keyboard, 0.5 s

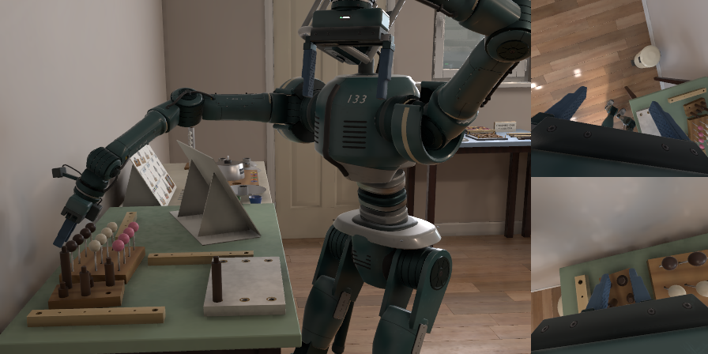R -484 420 1315, -53 85 -2, -3 0 100, 34. L 121 59 918, -11 98 -18, -88 -1 47, 110. Base. Camera 567, 0 21 98, 100 2 0

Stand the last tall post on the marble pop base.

R> f40 w1
